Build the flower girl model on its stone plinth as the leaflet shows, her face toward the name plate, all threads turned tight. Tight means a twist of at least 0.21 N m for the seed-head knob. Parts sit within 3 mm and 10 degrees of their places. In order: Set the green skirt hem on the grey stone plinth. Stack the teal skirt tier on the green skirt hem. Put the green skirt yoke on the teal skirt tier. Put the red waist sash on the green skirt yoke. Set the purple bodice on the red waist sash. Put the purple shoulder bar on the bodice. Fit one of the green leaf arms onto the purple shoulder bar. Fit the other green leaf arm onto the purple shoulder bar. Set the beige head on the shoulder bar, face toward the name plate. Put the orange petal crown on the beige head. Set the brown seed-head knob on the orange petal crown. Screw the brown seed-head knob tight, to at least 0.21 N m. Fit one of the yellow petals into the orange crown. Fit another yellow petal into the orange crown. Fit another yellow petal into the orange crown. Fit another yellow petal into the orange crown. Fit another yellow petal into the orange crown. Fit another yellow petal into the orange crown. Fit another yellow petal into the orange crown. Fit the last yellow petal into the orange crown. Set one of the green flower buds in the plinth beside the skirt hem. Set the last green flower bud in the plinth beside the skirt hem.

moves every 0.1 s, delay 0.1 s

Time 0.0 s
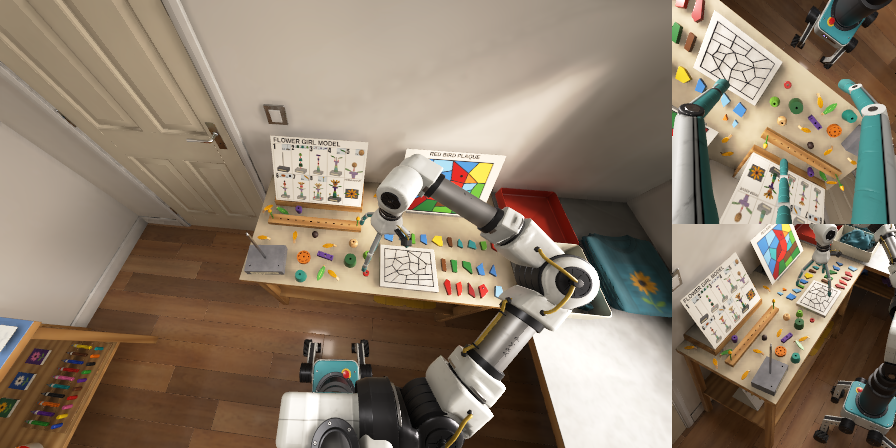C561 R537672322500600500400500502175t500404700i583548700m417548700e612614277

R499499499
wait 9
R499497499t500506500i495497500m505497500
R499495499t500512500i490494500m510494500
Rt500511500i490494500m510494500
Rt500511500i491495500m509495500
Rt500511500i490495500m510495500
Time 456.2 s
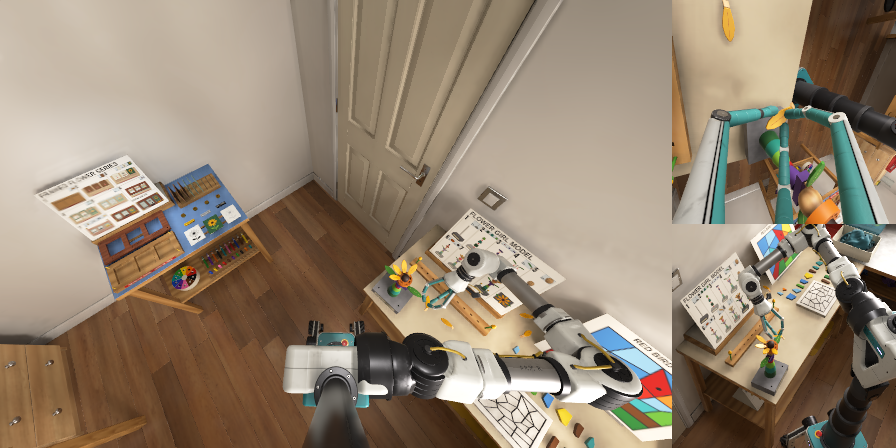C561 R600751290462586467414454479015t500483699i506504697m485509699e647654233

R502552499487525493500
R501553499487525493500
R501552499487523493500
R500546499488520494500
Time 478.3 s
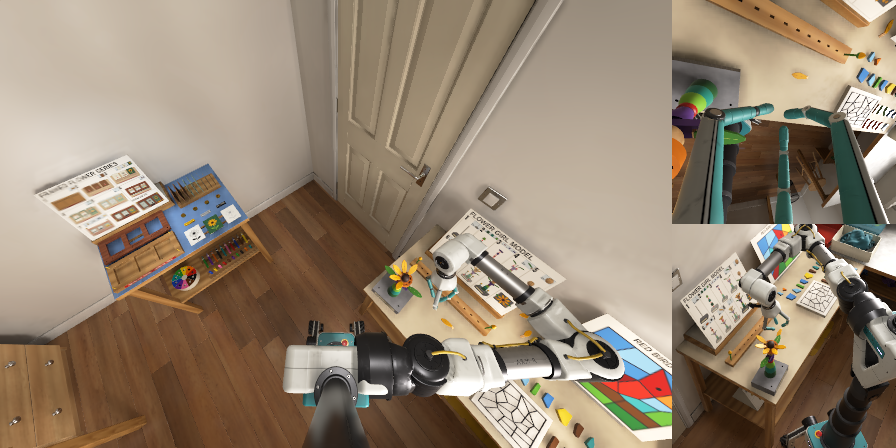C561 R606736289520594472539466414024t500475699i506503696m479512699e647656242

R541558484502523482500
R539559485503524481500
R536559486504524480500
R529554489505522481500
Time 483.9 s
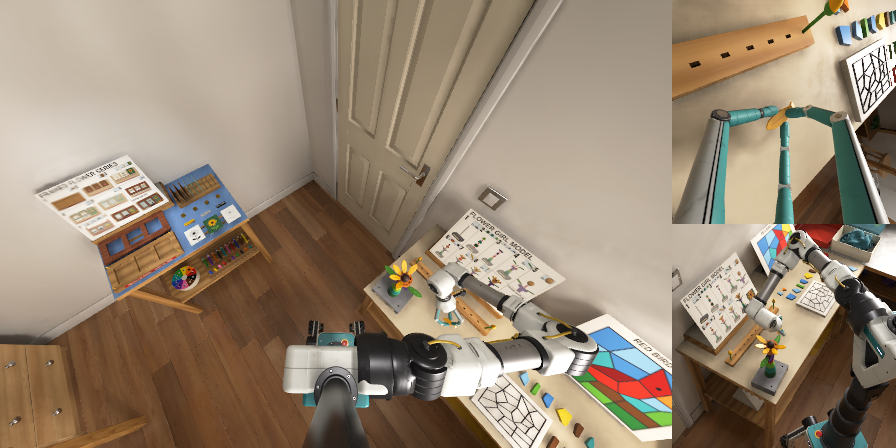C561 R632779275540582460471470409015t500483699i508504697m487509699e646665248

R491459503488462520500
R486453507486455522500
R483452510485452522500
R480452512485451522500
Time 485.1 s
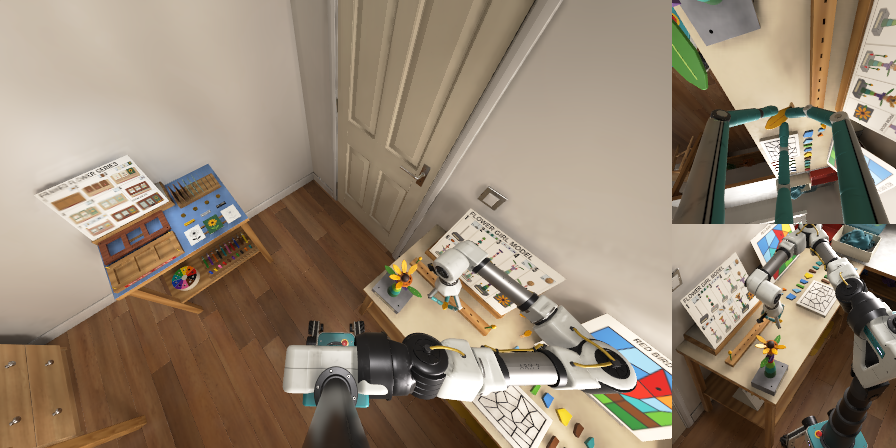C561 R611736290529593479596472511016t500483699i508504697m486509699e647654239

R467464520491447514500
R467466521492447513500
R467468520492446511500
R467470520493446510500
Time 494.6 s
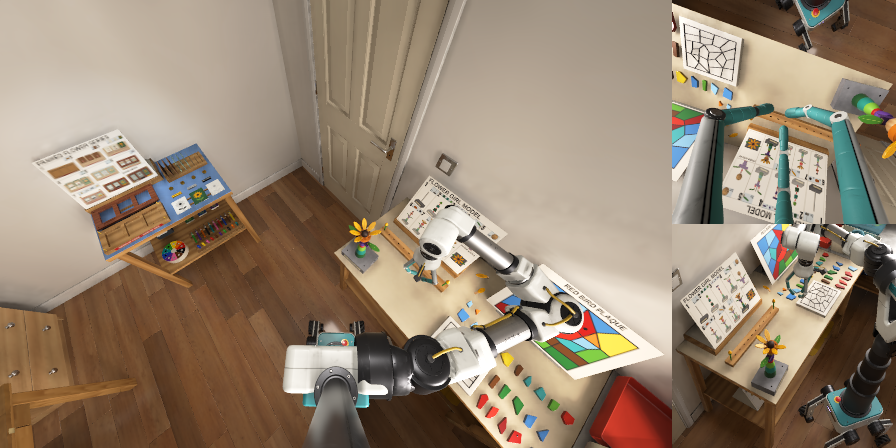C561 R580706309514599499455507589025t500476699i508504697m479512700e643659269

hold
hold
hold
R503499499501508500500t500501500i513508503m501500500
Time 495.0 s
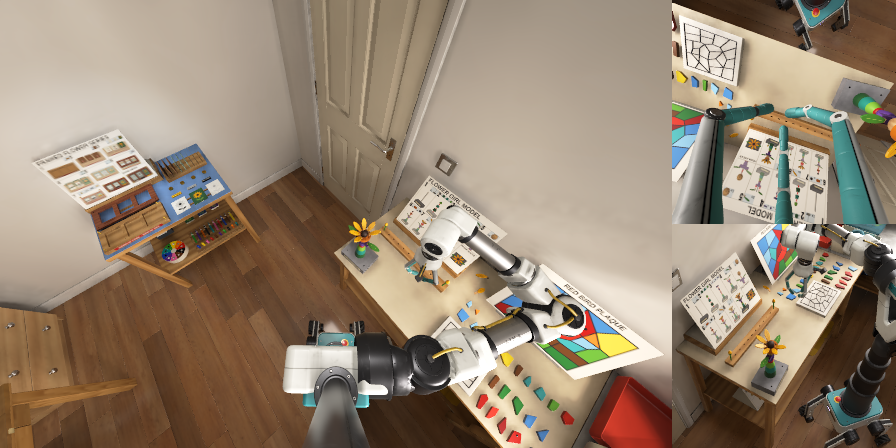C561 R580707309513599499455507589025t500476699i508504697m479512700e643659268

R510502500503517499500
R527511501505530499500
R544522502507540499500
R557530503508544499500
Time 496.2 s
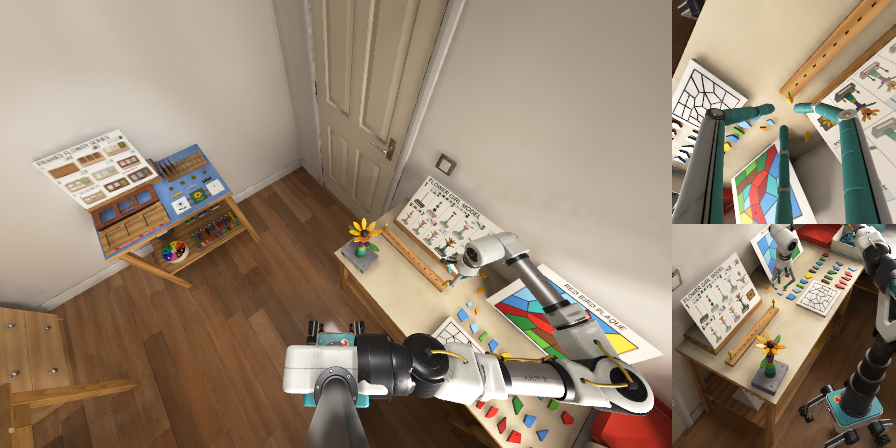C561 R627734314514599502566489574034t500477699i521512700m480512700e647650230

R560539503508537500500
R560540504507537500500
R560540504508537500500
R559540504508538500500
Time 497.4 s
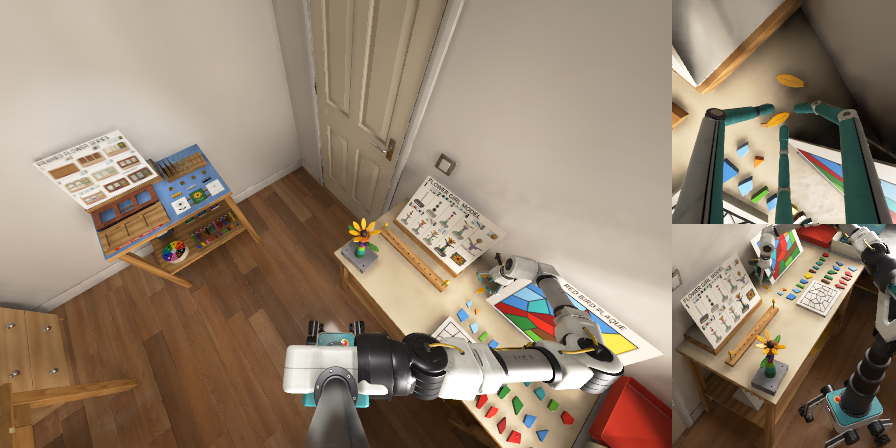C561 R685776319516599506583490446034t500477699i521512700m480512700e647658241

hold
R498499499
hold
hold
hold
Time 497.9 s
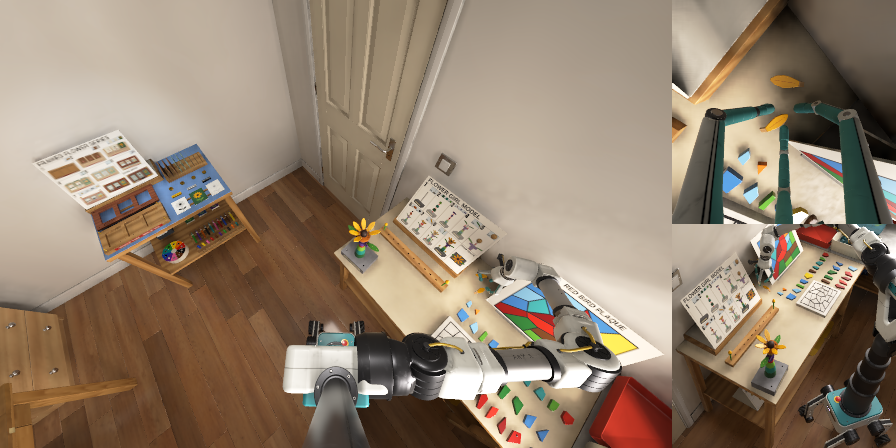C561 R685777319516598507579491440034t500477699i521512700m480512700e647659241

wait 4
R498502495500501500500
R498507491
R498513487500502500500
R499517486500503499500
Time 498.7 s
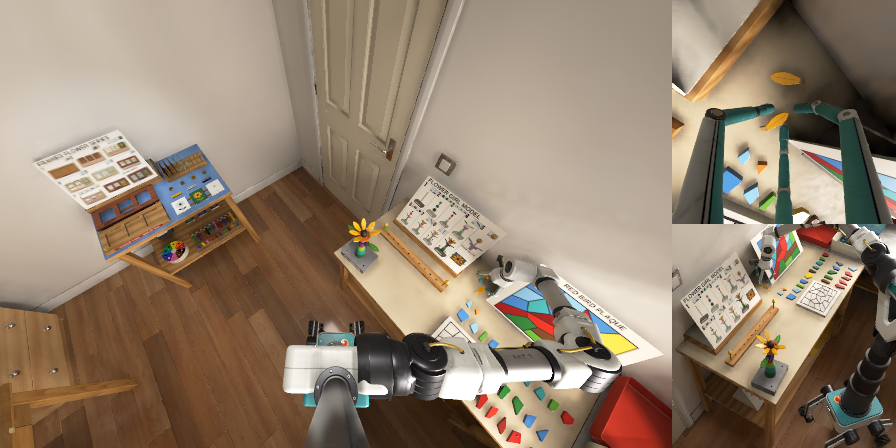C561 R685779317516598507579491439034t500477699i521512700m480512700e647658241

R499517488
R498515492
R498511496500501500500
R498507499
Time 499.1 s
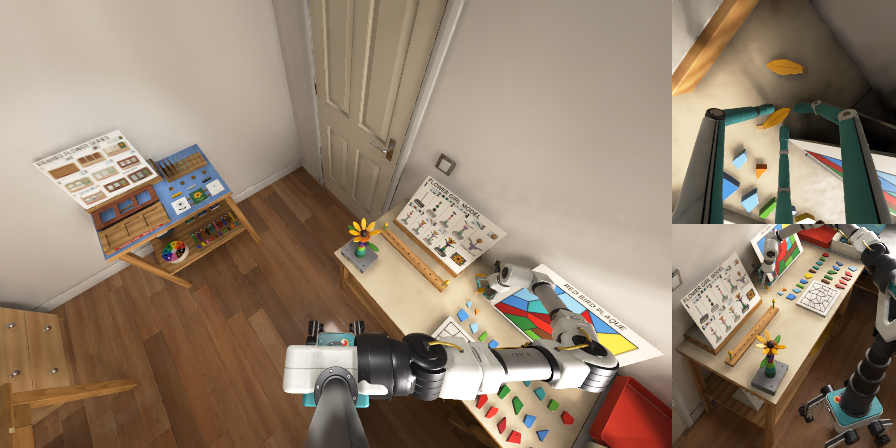C561 R685785313517598506577490437034t500477699i521512700m480512700e647659241

hold
hold
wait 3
Rt500505500i495497500m505497500
hold
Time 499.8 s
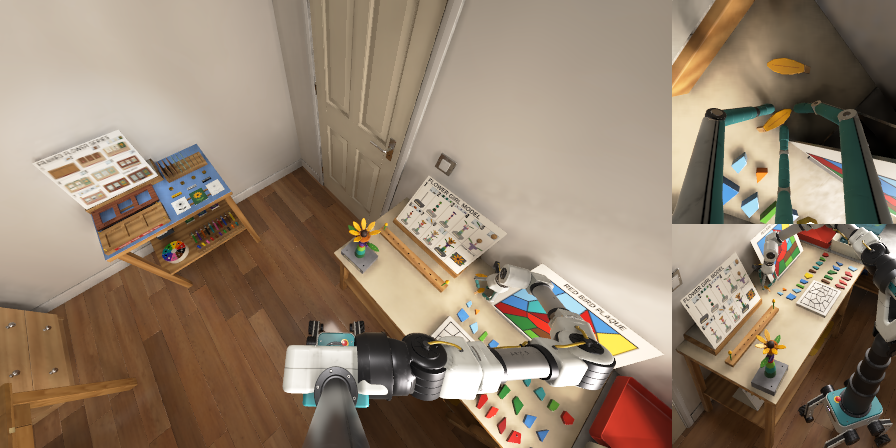C561 R685787313517598506577491437034t500477699i521512700m480512700e647660242

Rt500505500i495497500m505497500
Ri497498499m503498499
Rt500506498i493496497m508495497
Ri493496497m509494496
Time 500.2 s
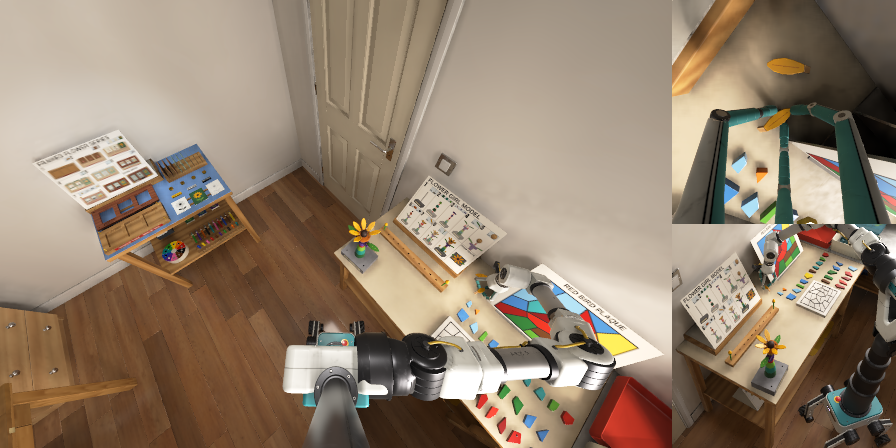C561 R685787313517598506577491437023t500482700i515508699m484510700e647660242

Rt500507498i494496498m508493497
hold
Ri498499500m505491498
hold
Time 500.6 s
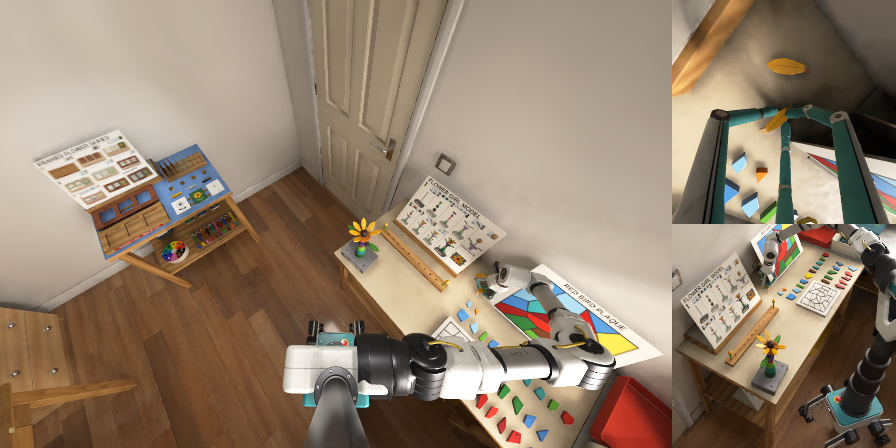C561 R685787313517598506577491437015t500483699i507504696m487510699e647660242

hold
R498494499500501500500
R495489498500504501500
R482481496500512502500
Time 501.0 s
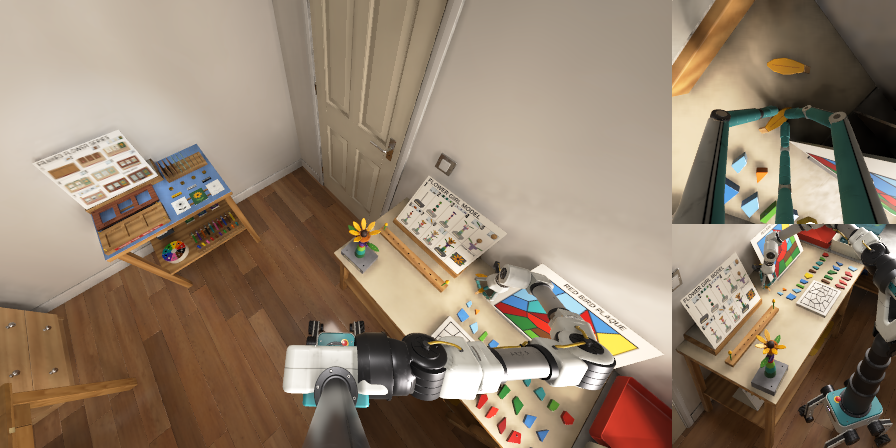C561 R685786313517598506577491437014t500483699i506504697m487510699e647660242

R467475493499520502500
R455473491498523502500
R450474489497523502500e500492488
R448477488497522502500e501495488
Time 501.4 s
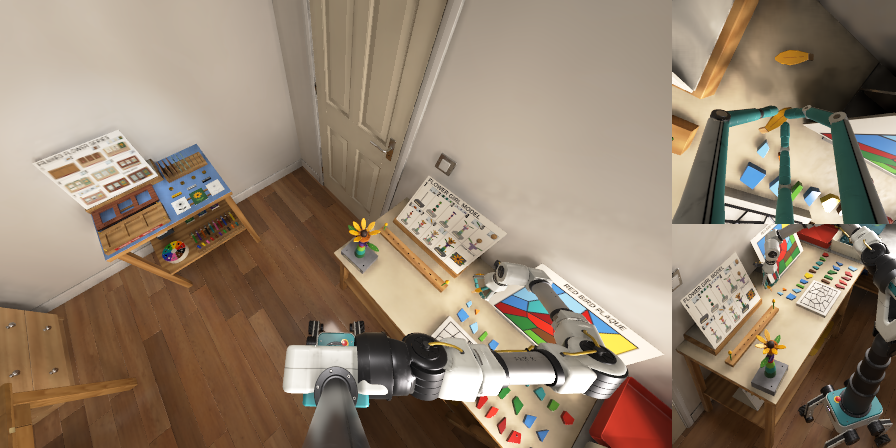C561 R676779311516599502563492423014t500483699i506504697m487510699e647656238

R447480488498522502500m505490497
R447483488498521501500
R446487487497521501500
R445489488497521501500
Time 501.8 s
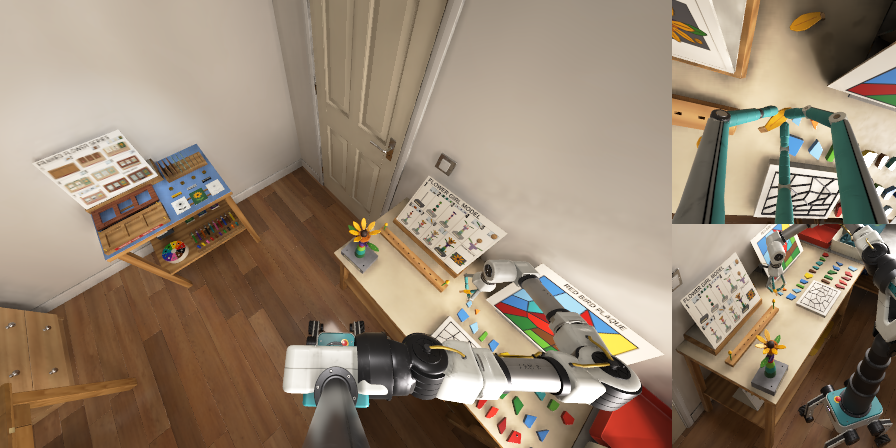C561 R658772307514599496540491409015t500483699i506504697m486509699e647653233

R445493488497521501500
R445499488497521500500
R446506488496522499500
R450517489496523499500
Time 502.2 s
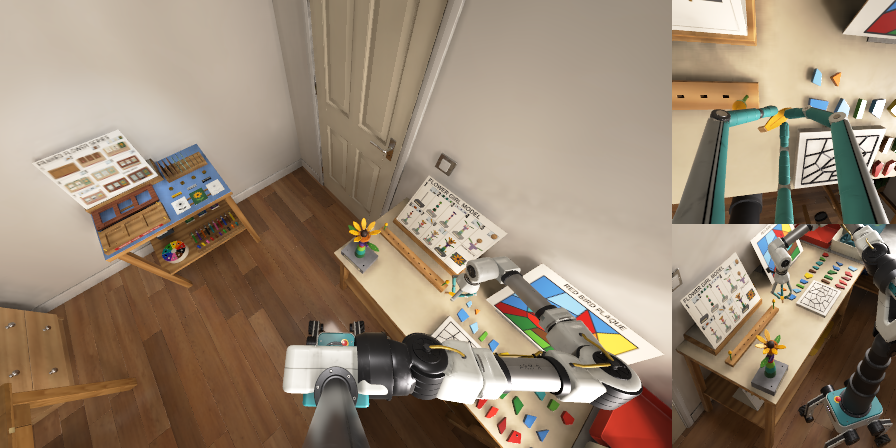C561 R638770303512599490516488402015t500483699i506504697m486509699e647654234

R457527490496523499500
R470533493497520499500
R482533495497516499500
R491526498498511499500
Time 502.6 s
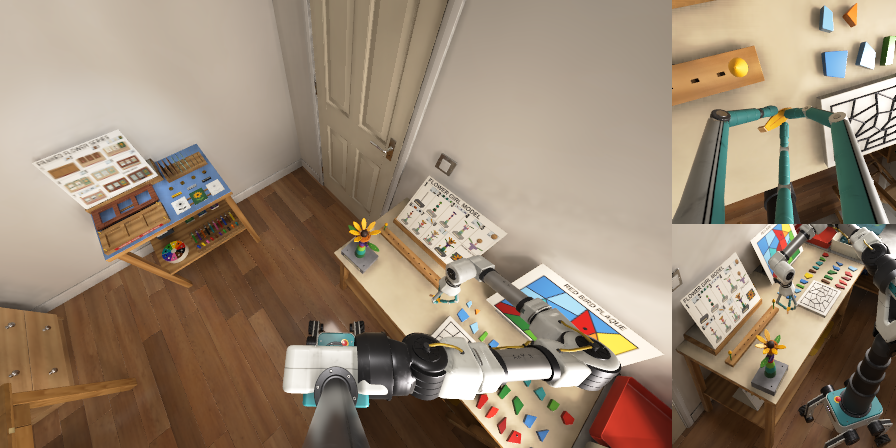C561 R623778299509598482489483402015t500483699i506504697m486509699e647660243

R496518498
hold
R499502499
hold
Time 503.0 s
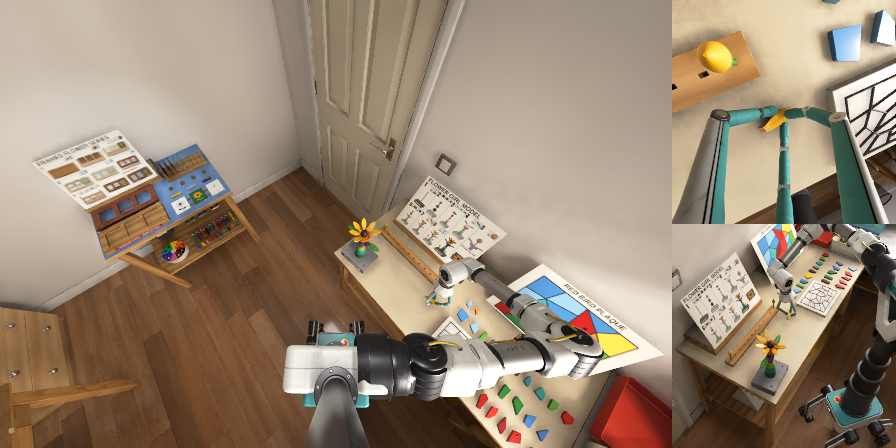C561 R621786298508597479479481404015t500483699i506504697m486509699e647664247

hold
Rt500503499m503495499
Rt500501500m500500501
Rt500499500i501501500m499500500
Rt500498500i502501500m499500499
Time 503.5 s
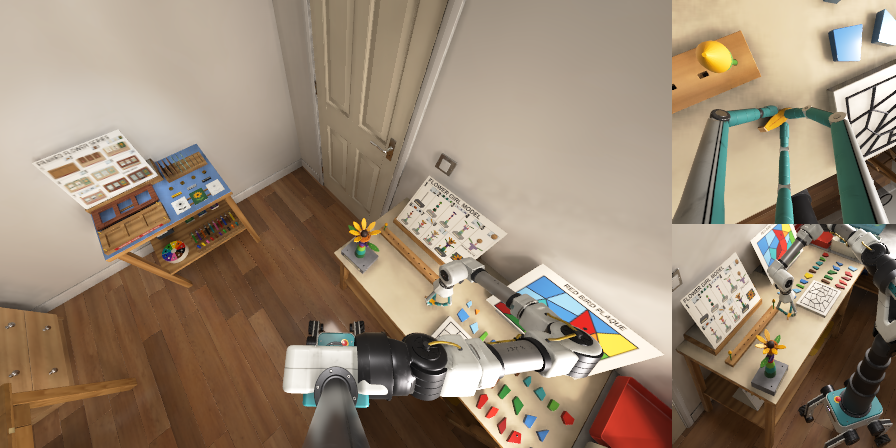C561 R621786298508598479479482404016t500482699i506504697m485510700e647664247

Rt500497500i503501500m499500499
Rt500497500i503502500m498501500
Rt500495500i510506501m495503500
Rt500497500i510506502
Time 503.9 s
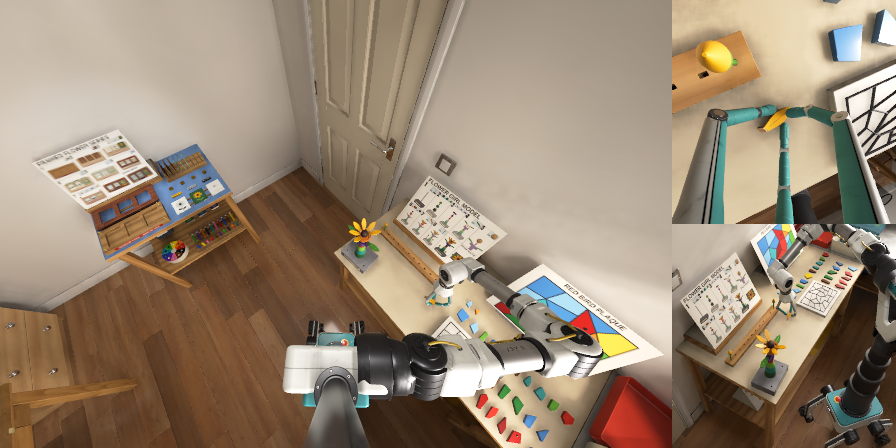C561 R621786298508598479479482404021t500479699i509505697m483510699e647664247

Rt500498500i509505502
hold
Rm499500500
hold
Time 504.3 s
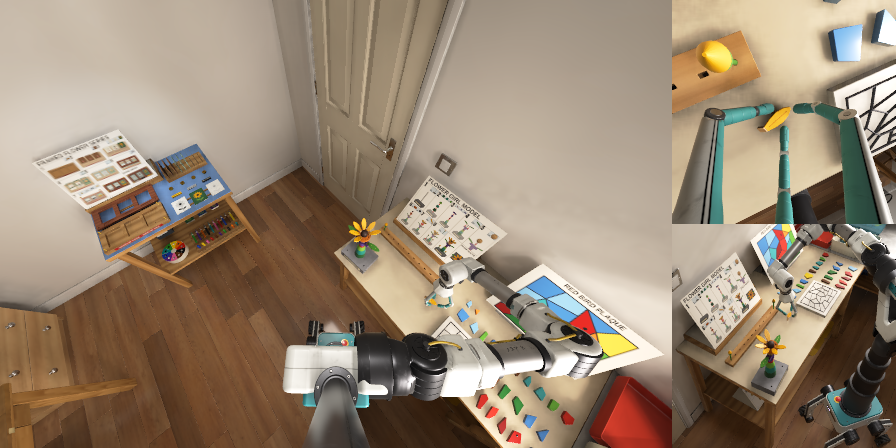C561 R621786298508598479479482404036t500475699i521512699m479513699e647664247

R499495499501502500500
R499488499502506500500
R500485499504517500500
R500487497507533500500i501501501
R501491496509546501500
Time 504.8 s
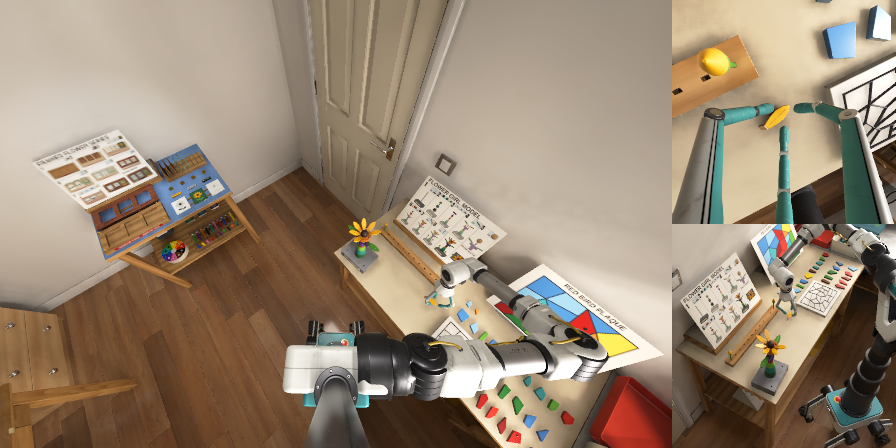C561 R621783298507598481471484406036t500475699i521512699m478513699e647662245

R500493495510552503500
R501493495509554504500e500482472
R501493495507555506500e499484470
R500493495505555508500
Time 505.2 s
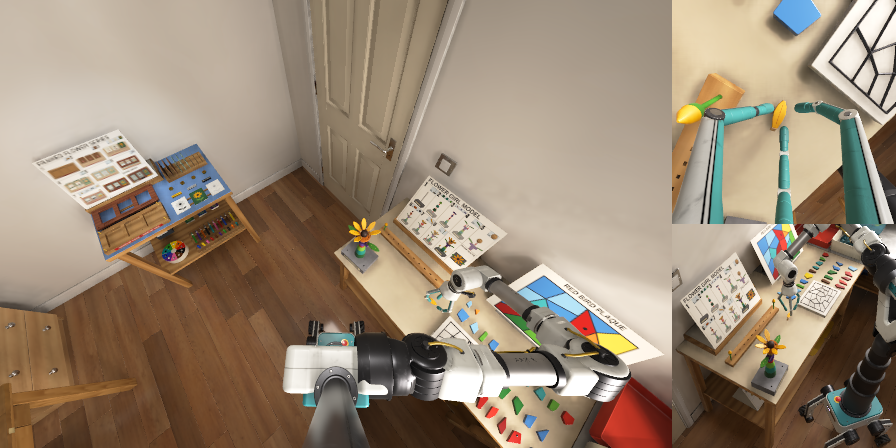C561 R621781297496600491423491437037t500475699i522513700m478513699e647655236

R500493495504555510500
R500494495502554511500
R501494494500554512500
R501494494498554514500
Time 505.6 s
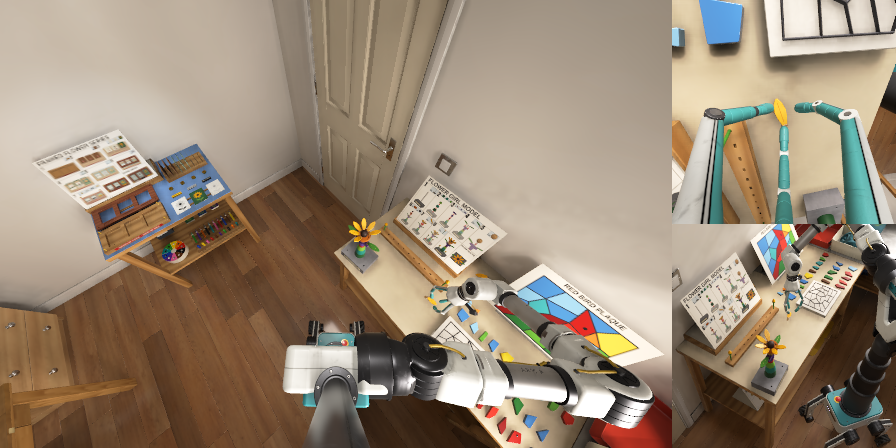C561 R620779297483599504401483499037t500475699i522513700m478513699e646650227

R500494494497553516500e496492480
R500495494496552518500e496494481
R500496494495551519500e496497482
R500497494493551521500e496500483
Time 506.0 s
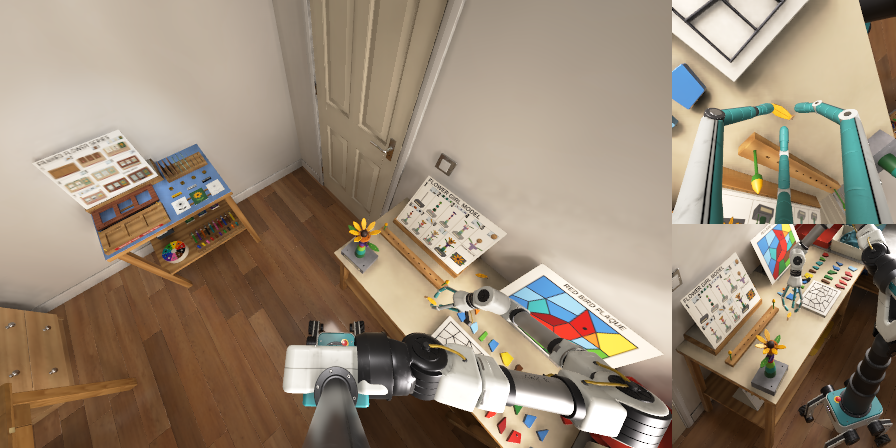C561 R620777296471594516426468559037t500475699i522513700m478513699e645646220

R500497494491550523500e496503483
R500498495490546522500e497506487
R500499496491539520500
R499500498493530516500
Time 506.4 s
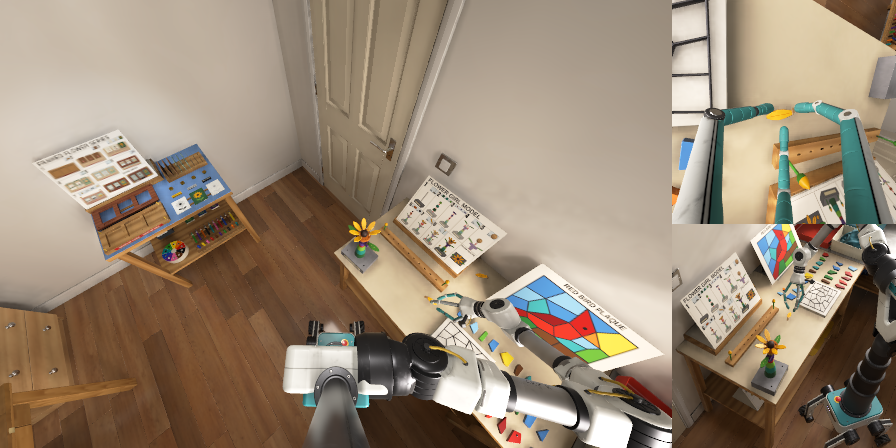C561 R620776295460587527485464592037t500475699i522513700m478513699e643645215

R499500499495520512500
R499500499497511507500
hold
R498499500500502501500
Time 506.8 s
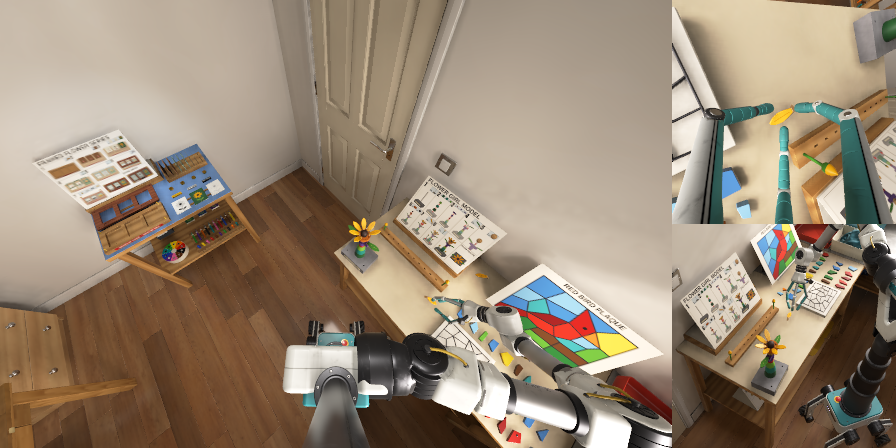C561 R619776295454583533518472594037t500475699i522513700m478513699e643647213

hold
R499498500
hold
hold
R499499500
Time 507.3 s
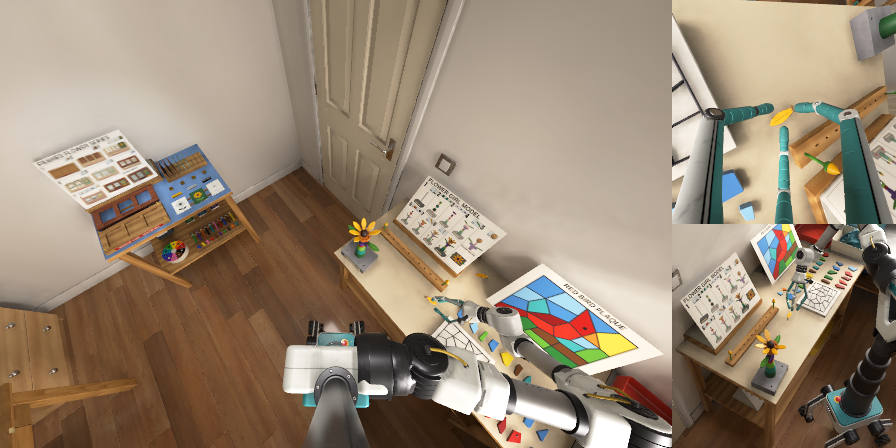C561 R619776295454582534519472594037t500475699i522513700m478513699e643647213

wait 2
R498503504
R496507509
R495513514
R495516516500501499500
R497517512
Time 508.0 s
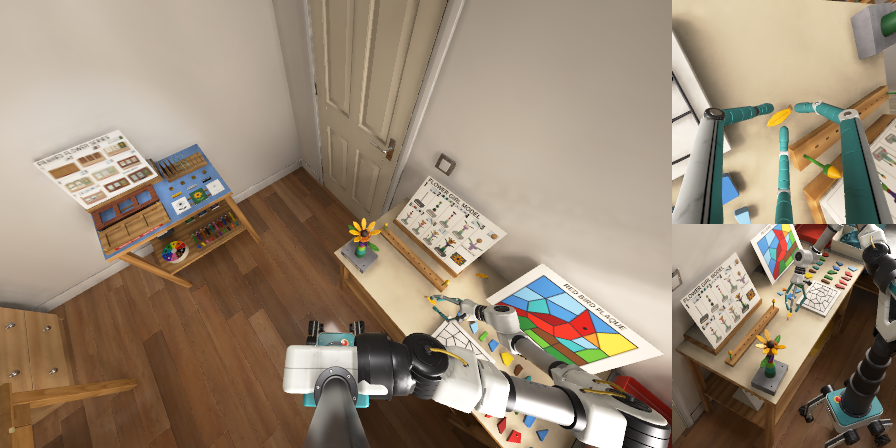C561 R619779298454582534520472594037t500475699i522513700m478513699e644649216

R498515507
R498511502
R498507501
hold
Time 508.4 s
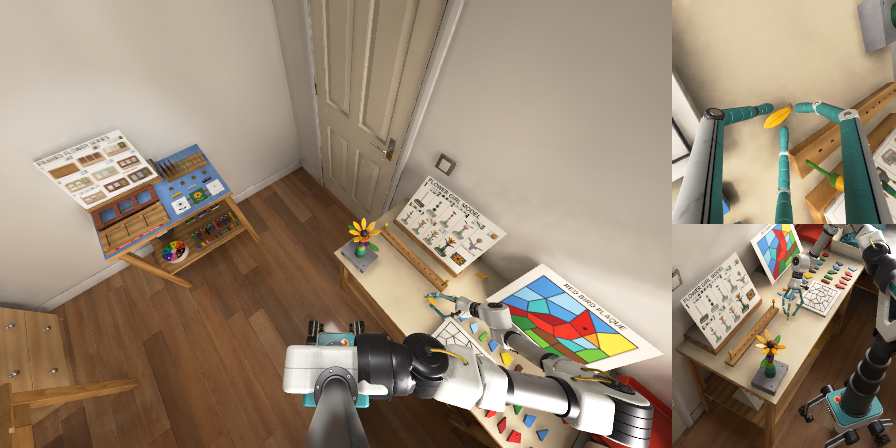C561 R618785301455582534520472594037t500475699i522513700m478513699e645653221

hold
hold
Rt500504500i495497499m504498500
hold
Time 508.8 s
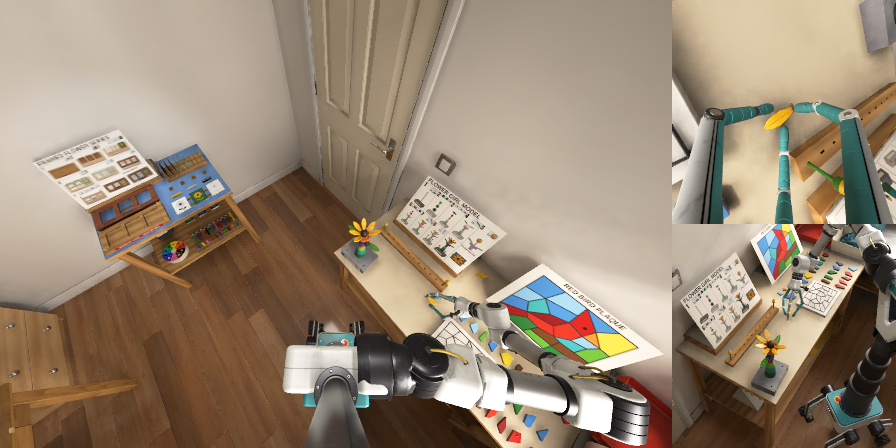C561 R618786301455582534520472594037t500476699i522513700m479513699e645653221

Rt500504500i496497500m504497500
Rt500504500i497498500m504497500
Ri496498500
Rt500501500i498499500
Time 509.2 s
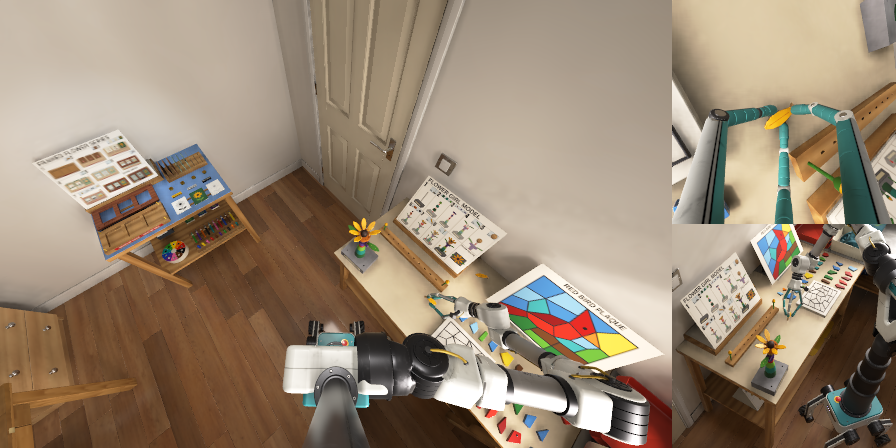C561 R618786301455582534520472594024t500481699i516509699m484510699e645653221

Rt500504499i494497498m506496498
Rt500506498i493496497m508495497
Rt500507498i493496498m508494497
hold
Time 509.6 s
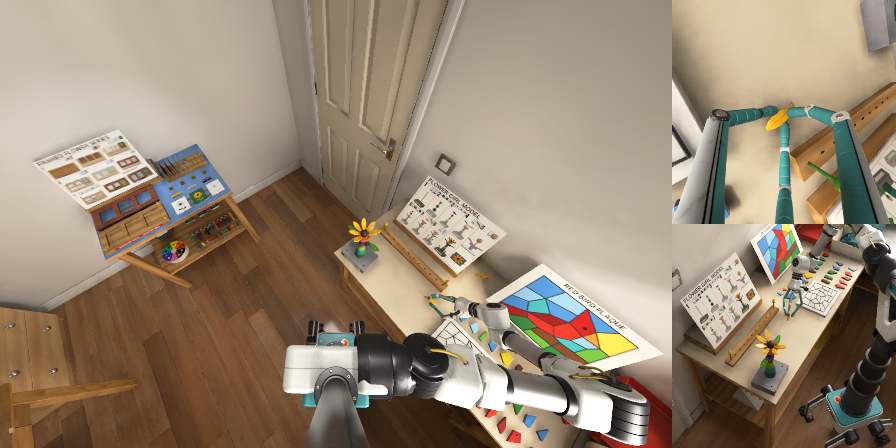C561 R618786301455582534520472594016t500483699i509505697m487510699e645653221

Rm506492498
hold
hold
R499493500
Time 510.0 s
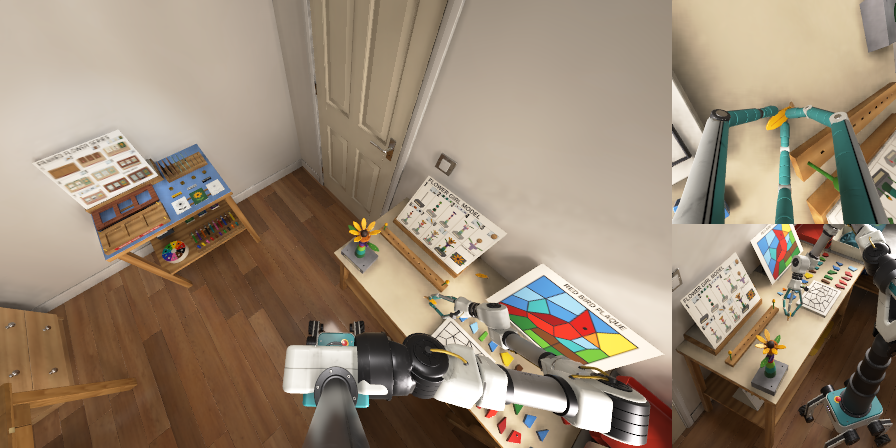C561 R618786301455582535520472594015t500483699i507505697m486510699e645653221

R499487500
R499482500m505491497
R498481499
R499486500
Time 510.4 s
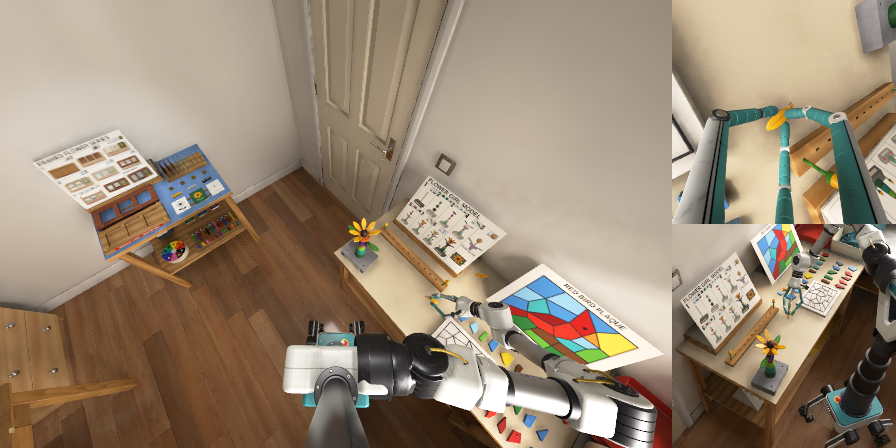C561 R618782301455583535520472594014t500483699i506504697m486509699e645651220

hold
R499497500
hold
hold
R498495500503493497500e500503498
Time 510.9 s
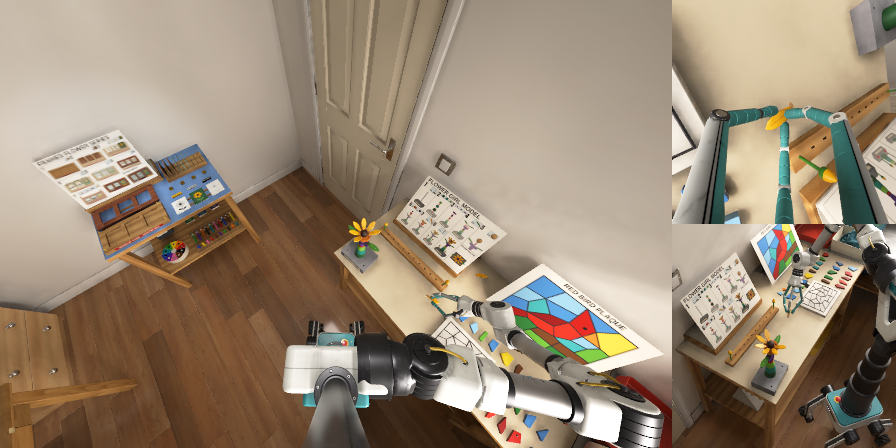C561 R618779301455583534520472594014t500483699i506504697m486509699e644649218

R496490502506485492500e499501495
R492482505511473487500
R486476507515464482500
R481472510517457480500
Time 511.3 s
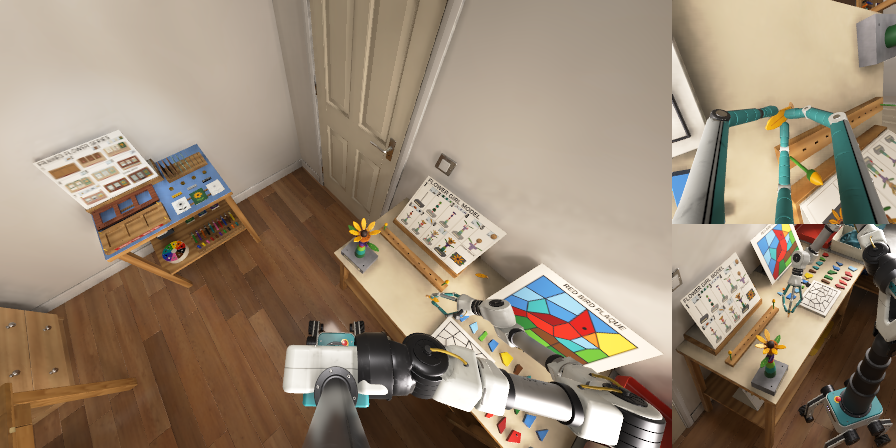C561 R617777302457584533502464593014t500483699i506504697m486509699e644649217

R477470512517455480500
R473470514516453480500e500497503
R471469516515453481500
R469469518514453482500
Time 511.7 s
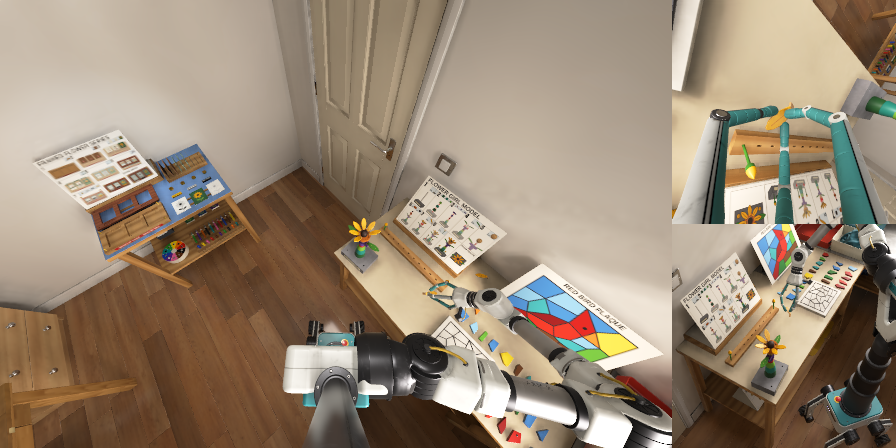C561 R610767305461588529446453570014t500483699i506504697m486509699e643645216

R468469518514452482500
R466470518513452483500
R465470519513451484500
R463470520512451485500m505491497
